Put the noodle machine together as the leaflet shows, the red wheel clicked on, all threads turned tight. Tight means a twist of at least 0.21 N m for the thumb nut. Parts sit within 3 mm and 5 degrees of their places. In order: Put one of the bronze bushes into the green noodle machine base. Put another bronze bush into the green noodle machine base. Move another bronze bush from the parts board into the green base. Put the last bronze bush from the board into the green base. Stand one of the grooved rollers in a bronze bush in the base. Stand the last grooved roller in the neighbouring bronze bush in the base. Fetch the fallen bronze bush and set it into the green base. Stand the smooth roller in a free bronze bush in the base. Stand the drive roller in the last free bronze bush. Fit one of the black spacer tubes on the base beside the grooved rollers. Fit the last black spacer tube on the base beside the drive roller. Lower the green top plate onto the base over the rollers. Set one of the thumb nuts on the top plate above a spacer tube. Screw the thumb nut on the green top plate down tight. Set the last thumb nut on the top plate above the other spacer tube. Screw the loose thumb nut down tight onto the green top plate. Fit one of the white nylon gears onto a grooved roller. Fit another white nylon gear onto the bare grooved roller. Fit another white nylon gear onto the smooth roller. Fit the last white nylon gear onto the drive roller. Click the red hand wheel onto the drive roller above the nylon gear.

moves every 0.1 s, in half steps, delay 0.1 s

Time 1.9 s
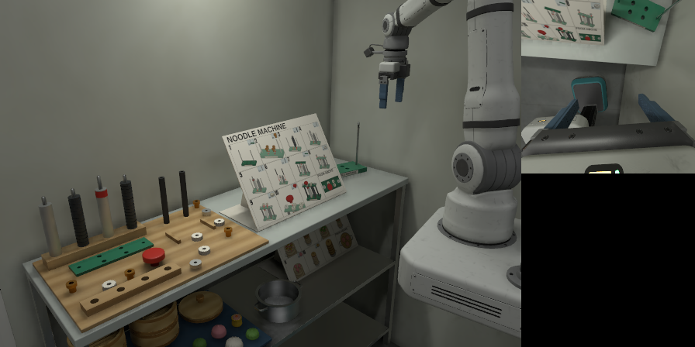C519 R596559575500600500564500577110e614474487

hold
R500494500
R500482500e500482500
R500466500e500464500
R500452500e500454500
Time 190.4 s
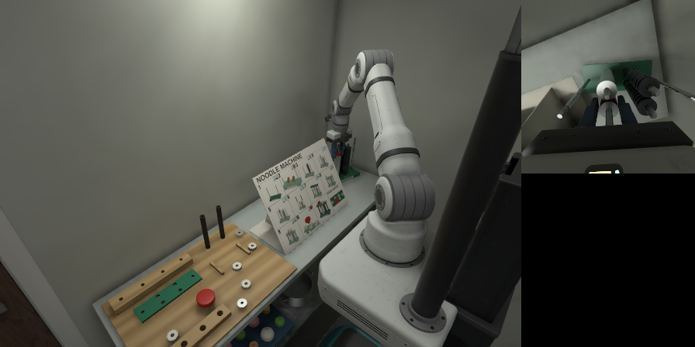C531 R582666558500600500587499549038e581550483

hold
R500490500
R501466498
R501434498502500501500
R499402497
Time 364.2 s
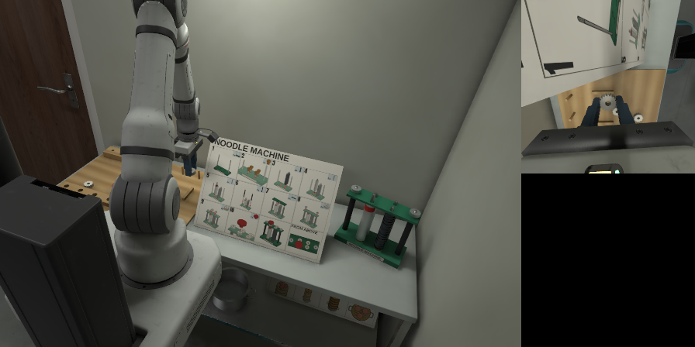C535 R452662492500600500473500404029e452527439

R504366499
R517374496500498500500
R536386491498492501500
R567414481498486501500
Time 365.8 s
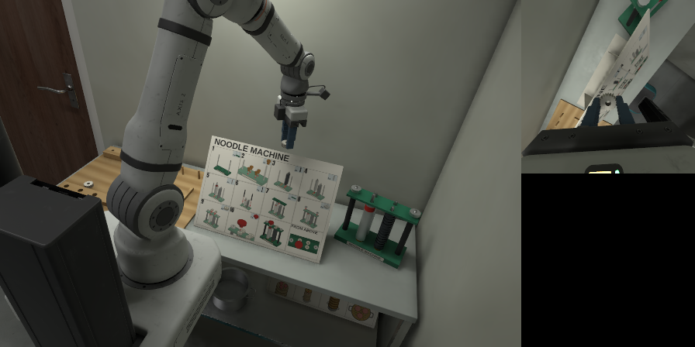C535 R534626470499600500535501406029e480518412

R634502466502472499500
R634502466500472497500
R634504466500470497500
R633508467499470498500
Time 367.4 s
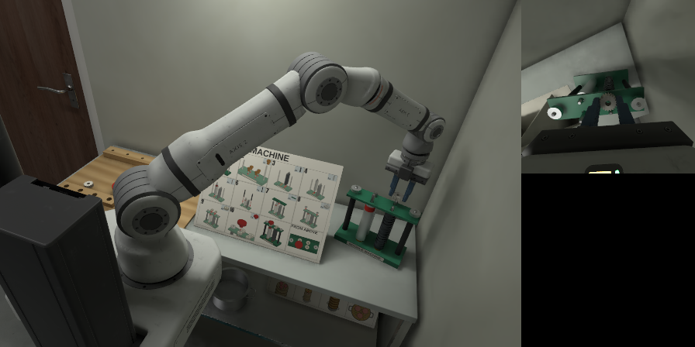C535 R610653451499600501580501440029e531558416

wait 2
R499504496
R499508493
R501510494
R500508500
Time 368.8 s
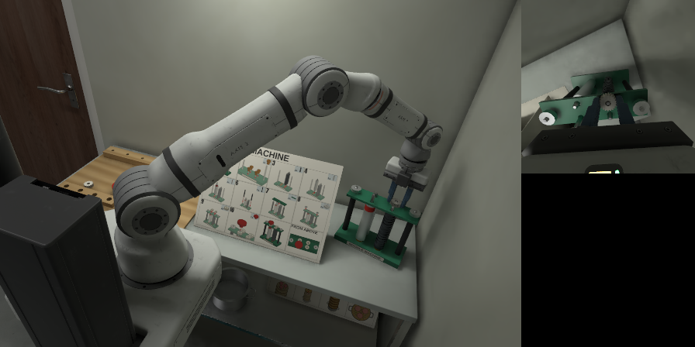C535 R610657450499600501580501440029e532559416

R500502500500498500511
hold
R500502500500500500500
hold
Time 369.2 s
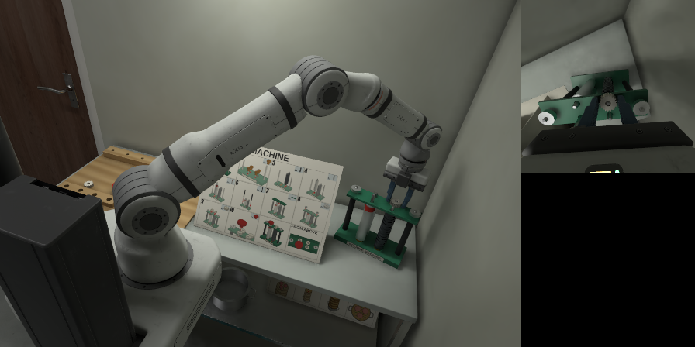C535 R610658450500600501580501440040e532559416

R500488500
R500462500
R491436502
R475418505
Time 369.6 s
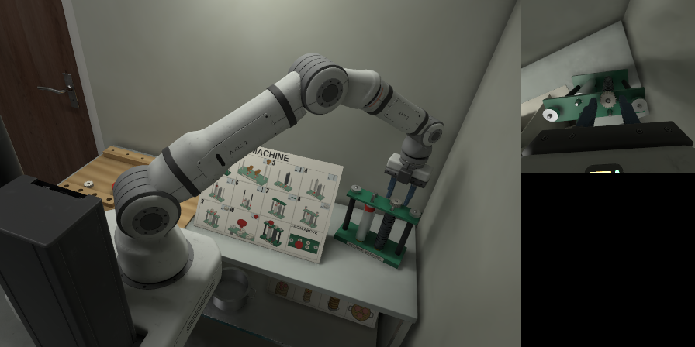C535 R609651450500600501580501440040e530556416

R449414510
R417418518
R394428524500498500504
R381440527
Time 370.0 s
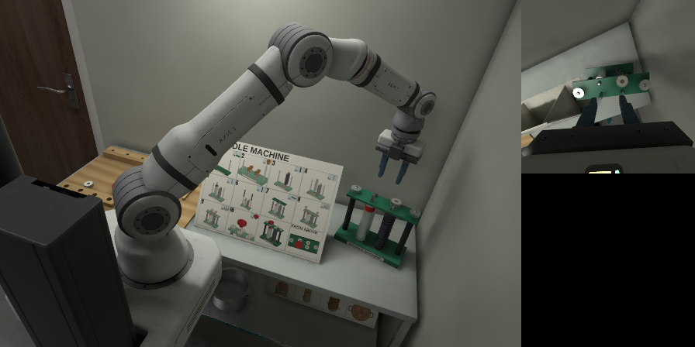C535 R594634454500600501580501440040e516540414

R376456528
R372476529
R369490532498498501500
R366498532
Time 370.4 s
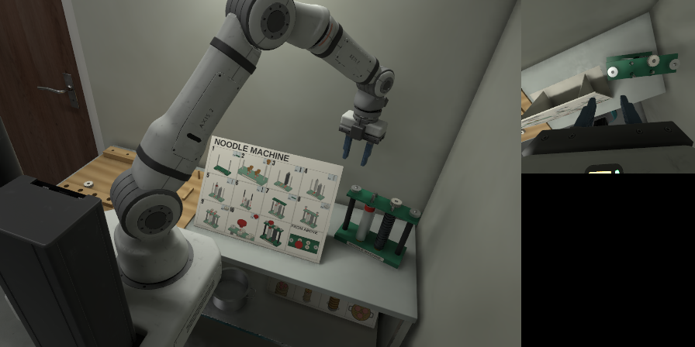C535 R567628460500600501581500441044e498526413

R367502530
R367502530501498502500
R369502532
R369504532
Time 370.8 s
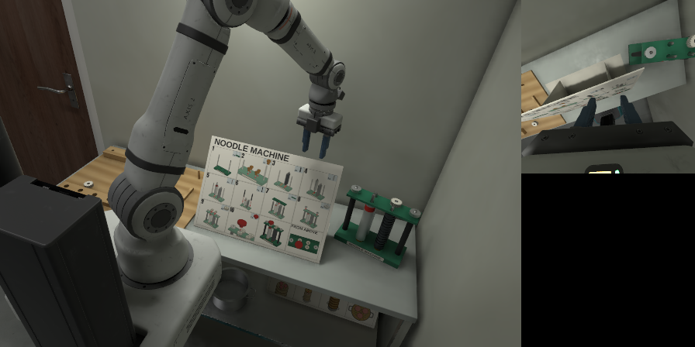C535 R539628466500600501581500442044e482519411

R367508530
R369512532498498501500
R369516532
R369520532
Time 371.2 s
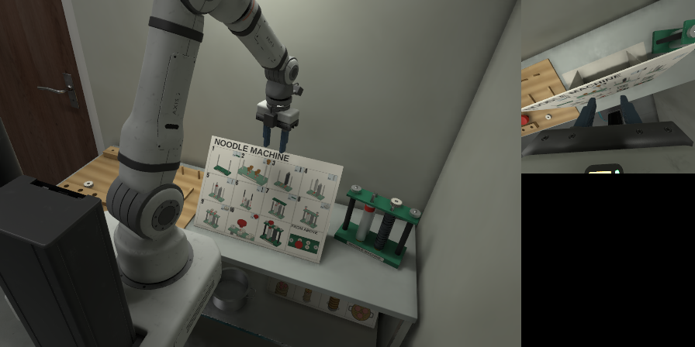C535 R511630473500600500582499443044e470515410

R372522532501498502500
R372524532
R370526533
R370526533
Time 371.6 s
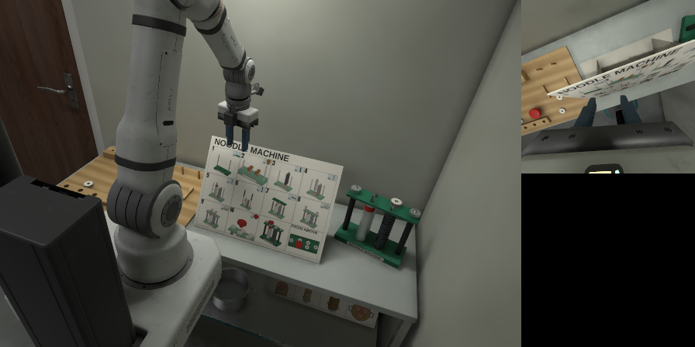C535 R481636480501600500582500443044e462515412

R372532532501498502500
R374542532
R380556530
R390572530
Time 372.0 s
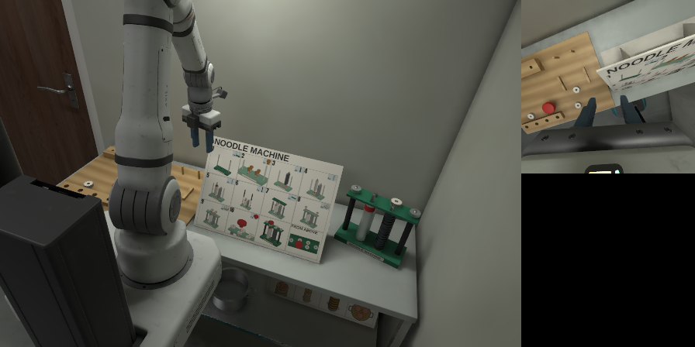C535 R455645486501600500583500444044e454517420

R403590527500498500500
R418606523
R428616520
R434620517
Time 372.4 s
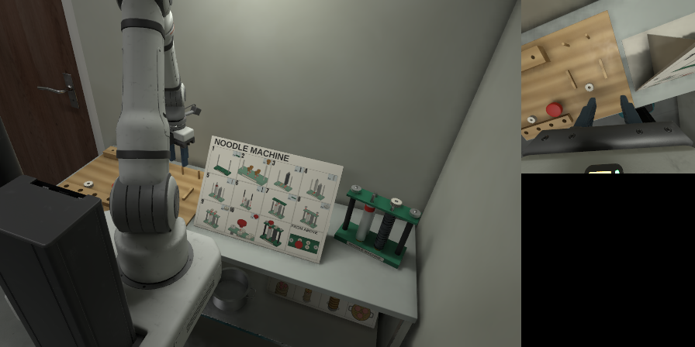C535 R440664490501600500583499445044e445527439

R440618515
R446608516
R456592512
R471570508
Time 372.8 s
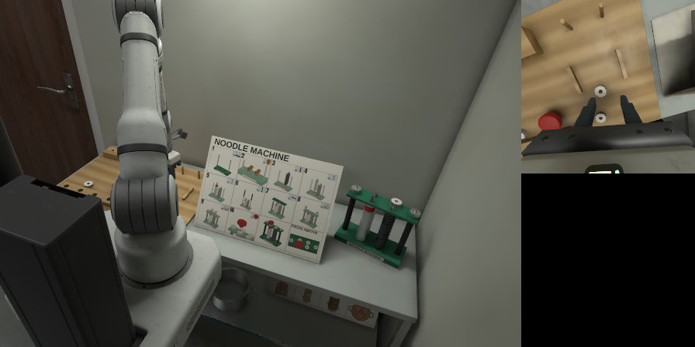C535 R428689493501600500583499445044e436543455

R484544505501498502500
R493520501
R497504500501500502500
hold
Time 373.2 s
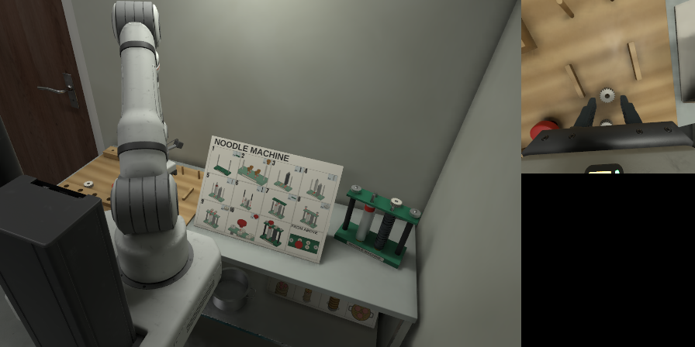C535 R426693493500600500584500445044e434547459

hold
R501510504
R502520509
R502526506
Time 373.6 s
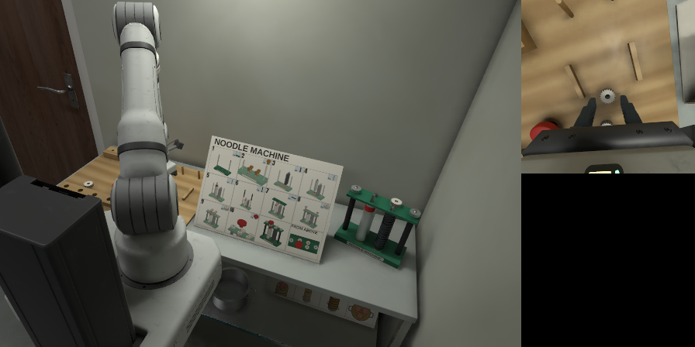C535 R427696494500600500584500445044e434549460

R501524502
R500518500
R500510500
hold
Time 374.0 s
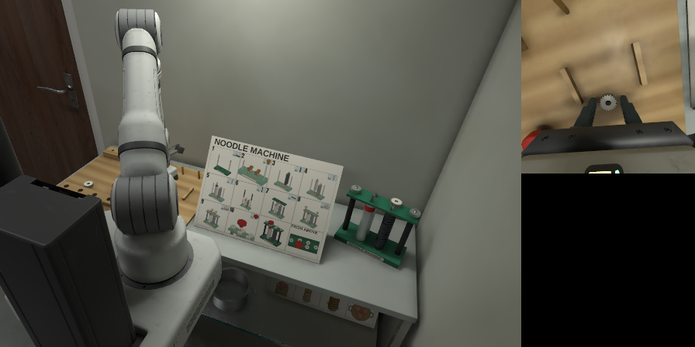C535 R427699494500600500584500445044e434552462

hold
R500500500500500500460
R500500500500500500460
R500500500500500500460
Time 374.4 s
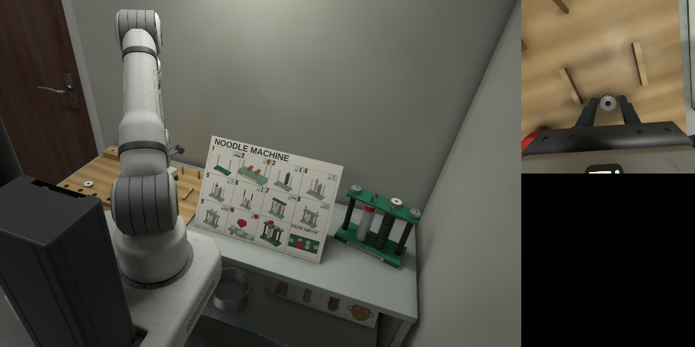C535 R427699494500600500584500445032e434552462

hold
hold
hold
R500496500
R500480500
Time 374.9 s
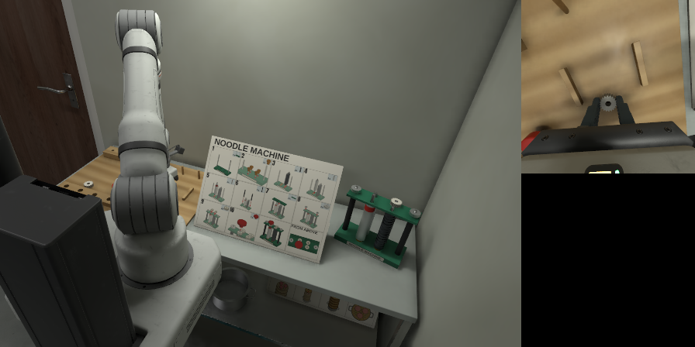C535 R427699494500600500584500445029e434552462

R499466498
R499472498
hold
R500498500
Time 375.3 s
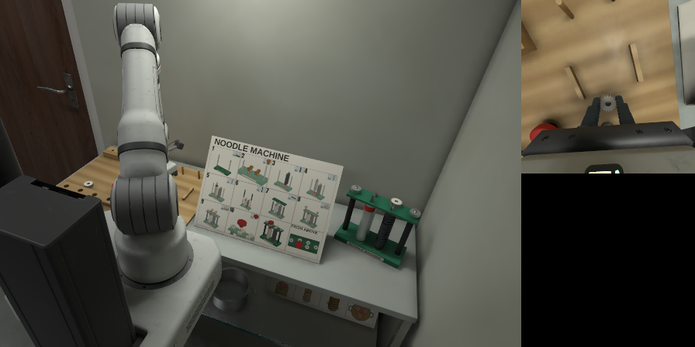C535 R426694494500600500584500445029e434548460

hold
hold
hold
R506476501
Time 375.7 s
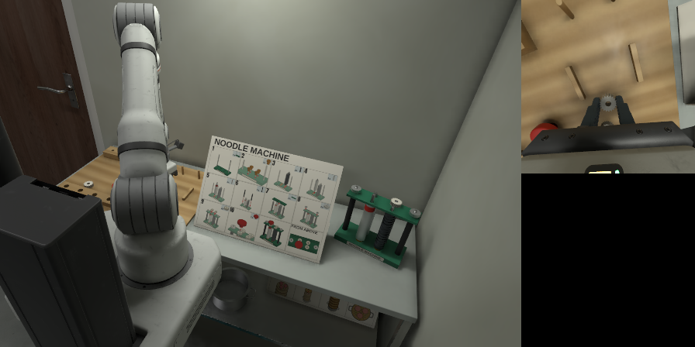C535 R426694494500600500584500445029e434548460

R513448497
R531420490
R547404485
R559392483
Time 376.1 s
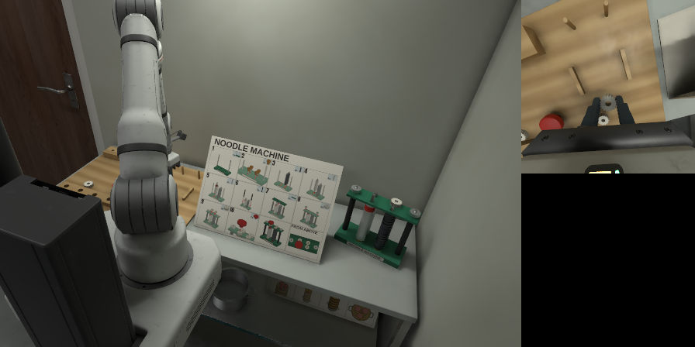C535 R432679492500600501584500445029e440537450

R563388482
R565388481
R569390480
R578398478
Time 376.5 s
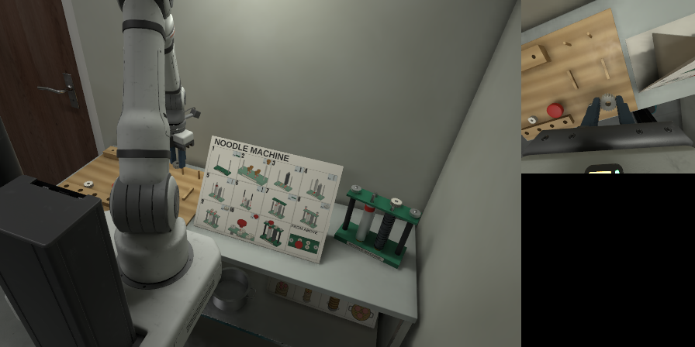C535 R446655489500600501584501445029e449522431

R588410475
R604434472
R616456468
R624474466
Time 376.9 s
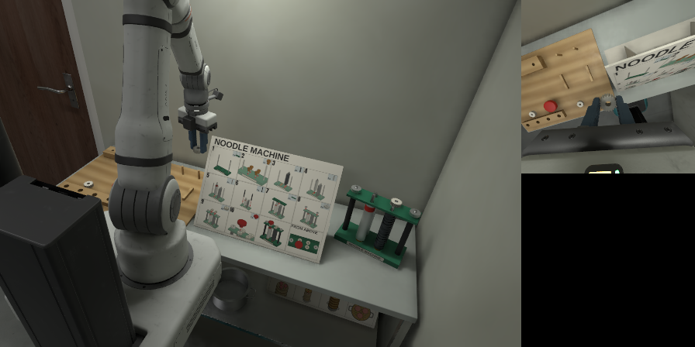C535 R470640482499600501584501445029e457516416

R626482465
R627486466
R627488466
R629488465
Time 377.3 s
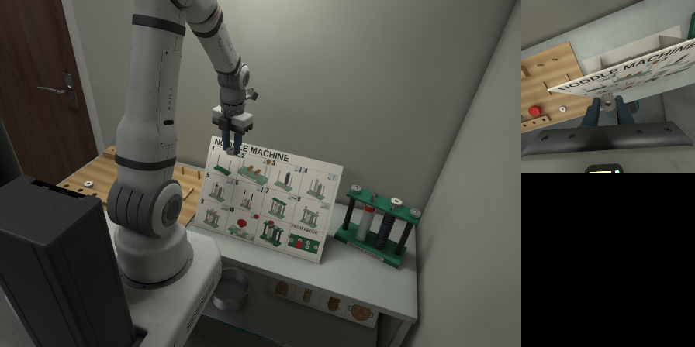C535 R493637475499600501584501445029e465515412

R629488465
R627488466
R628488468499502498500
R630486467
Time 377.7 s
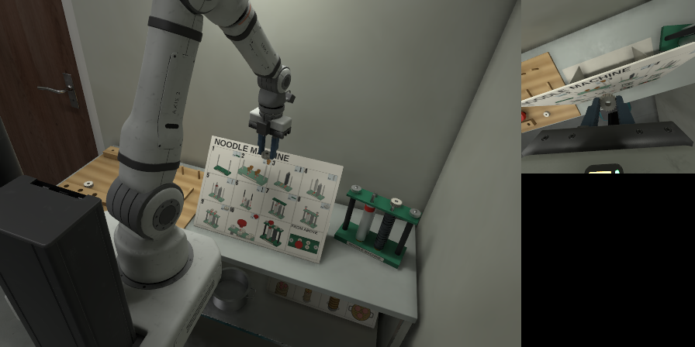C535 R523633467499600501583501444029e475516410

R629486465
R629486465
R630488467
R630490467
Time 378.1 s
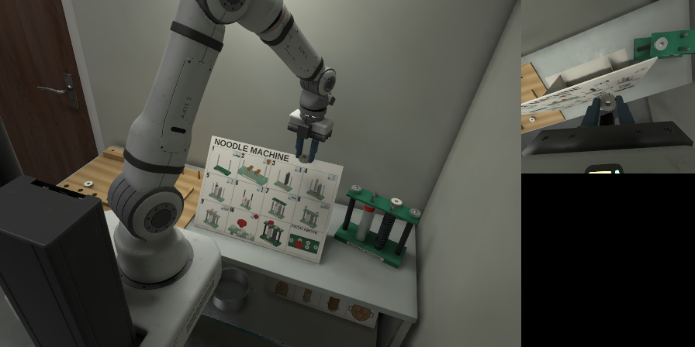C535 R547630460499600501583501444029e487520411

R628492468
R627500466
R627508466
R627524466
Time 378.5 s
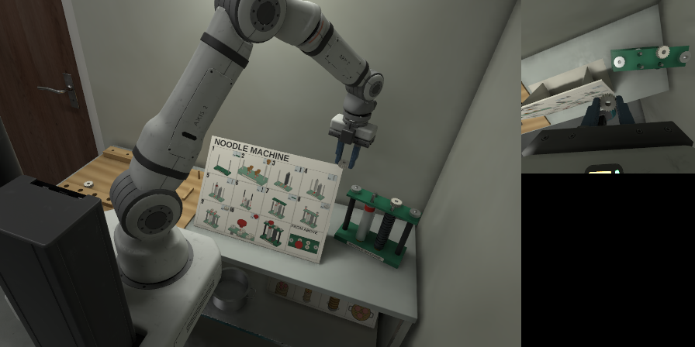C535 R574630453499600501583501445029e502528411

R623538467
R617552470500500497500
R607558473
R583560479
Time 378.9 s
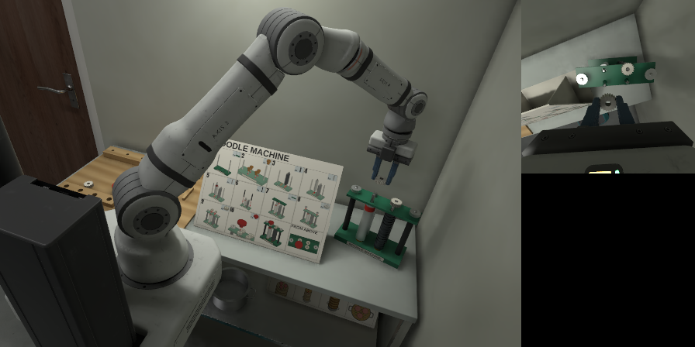C535 R598639446500600501583500445029e520542412

R555562486
R528558493
R510550500
R501528502
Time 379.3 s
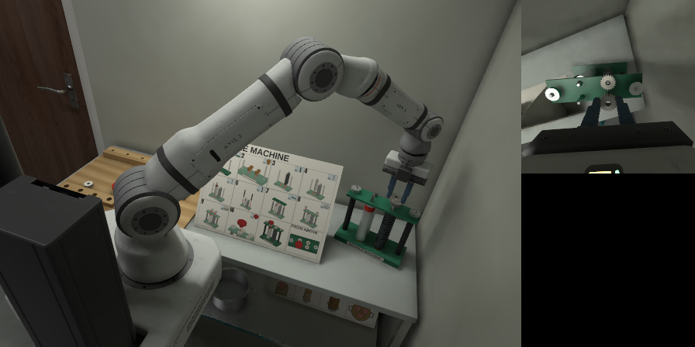C535 R606651444501600501583500445029e527551413

R498510501
hold
hold
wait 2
R499500498
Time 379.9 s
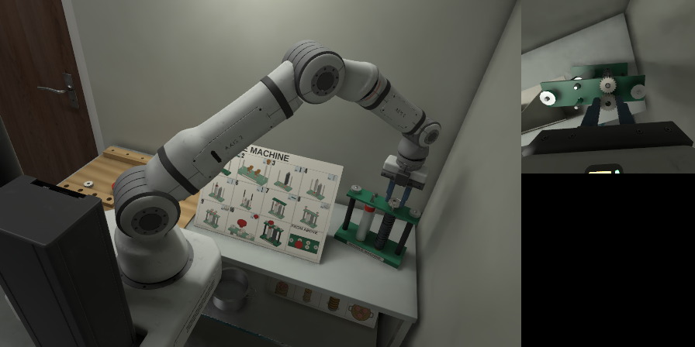C535 R606653444501600501583500445029e528552413

R497502497
R498504494
R498506494
R499506496
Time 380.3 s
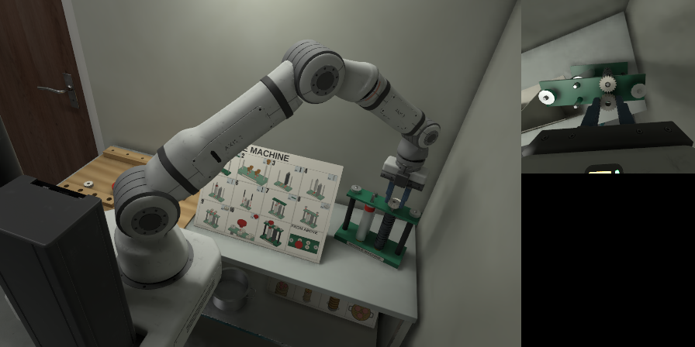C535 R605654444501600501583500445029e528551413

R499508498
R500510500
R500510500
R500508500
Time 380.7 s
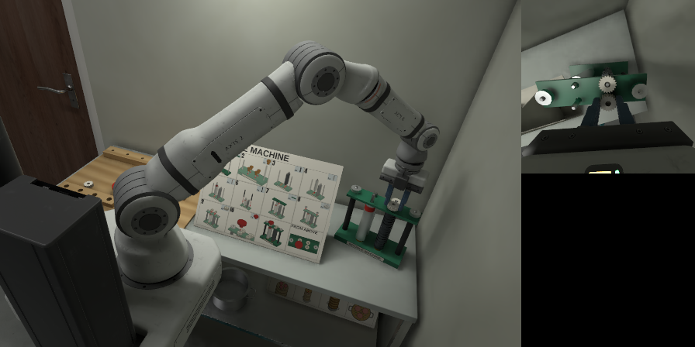C535 R605655443501600501583500445029e528552413

R500508500
R500510500
R500510500
hold
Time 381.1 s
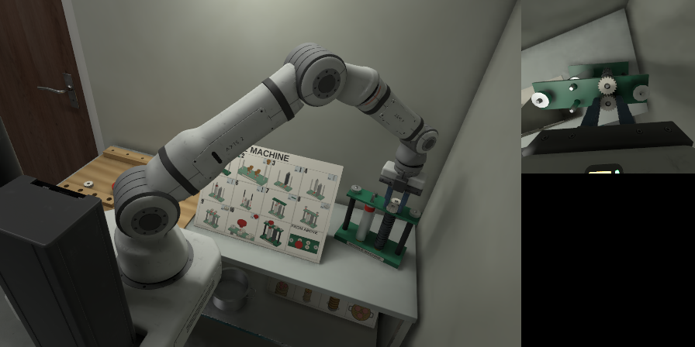C535 R605657443501600501583500445029e529553413

R500502500
hold
hold
R500502500500500500511
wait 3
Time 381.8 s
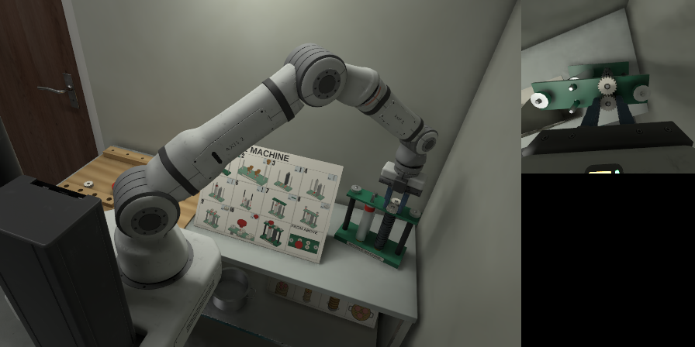C535 R605658443501600501583500445038e529553413

hold
hold
R500484500
R500460500
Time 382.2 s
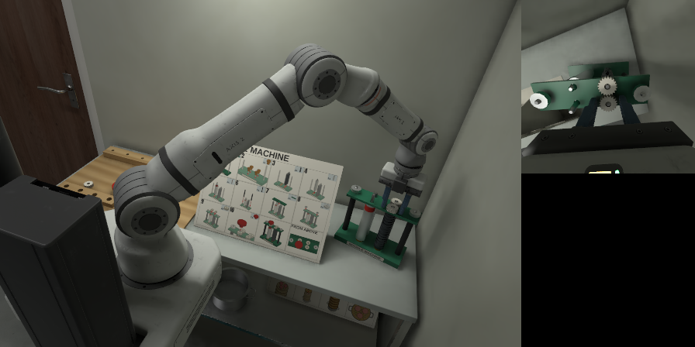C535 R605657443501600501583500445040e528553413

R491438502
R474428503
R444430510
R410444516
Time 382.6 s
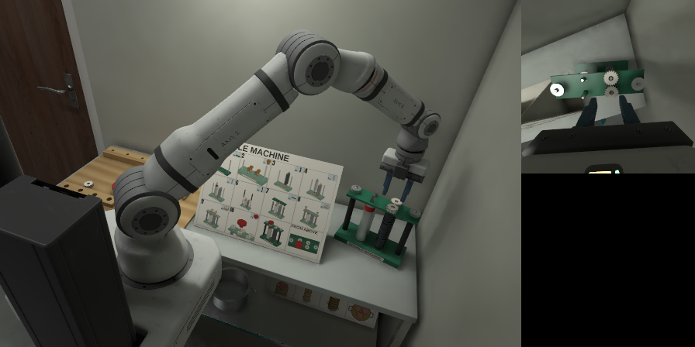C535 R600643444501600501583500444040e521543411

R383460521500500500504
R371472522
R368486522
R367500523
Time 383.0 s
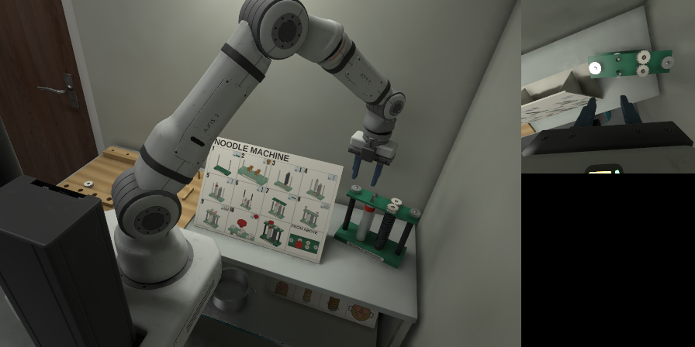C535 R574637449502600501583499444044e503528410

R367512523500500503500
R367522523
R368530522
R371536522
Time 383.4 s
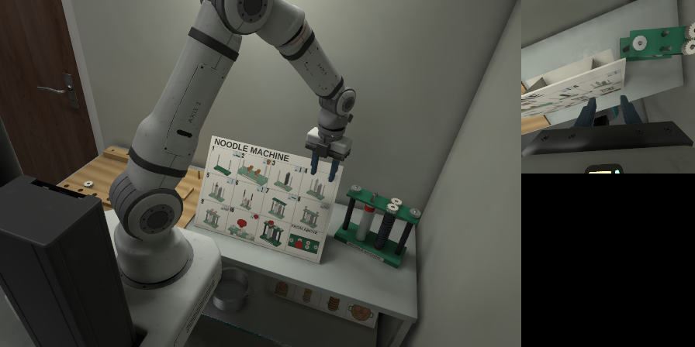C535 R546641454501600501583500444044e489521411

R371536522
R371536522
R371536522
R372538524
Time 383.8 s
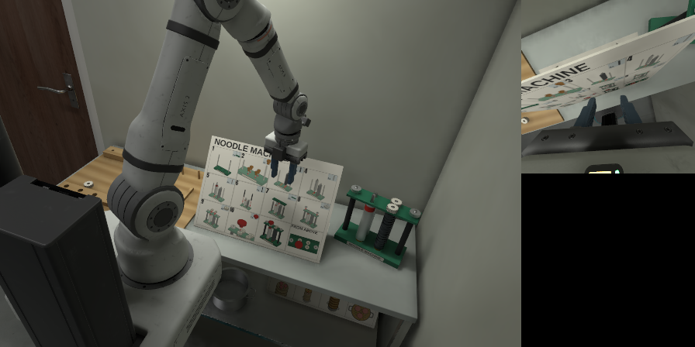C535 R519648459501600500583499444044e478518413

R372538524
R372536524
R371536522
R370536523
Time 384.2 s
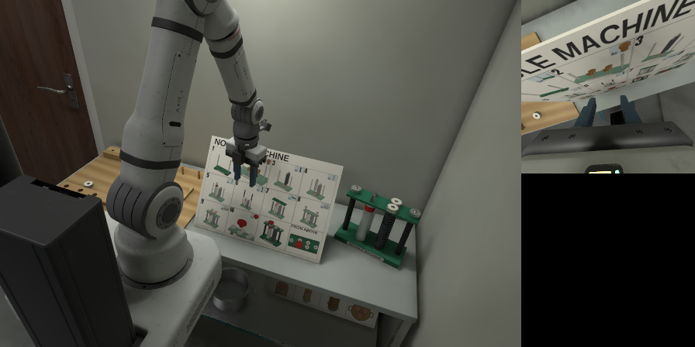C535 R491656463501600500583499444044e469518418

R371538525500500503500
R372538527
R374544525
R375550524
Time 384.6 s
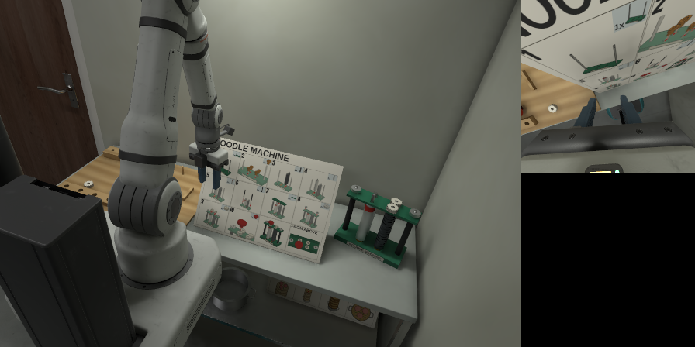C535 R461666468501600500583499444044e458521429

R377556523
R379562526
R381564525
R381566525
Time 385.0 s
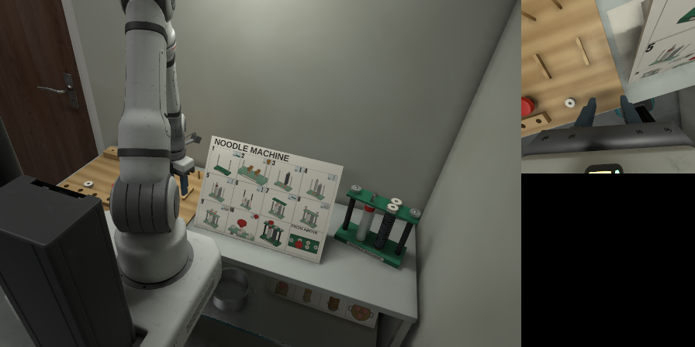C535 R439677472501600500583499444044e443530442

R385562524
R396558520
R416550517
R442542514
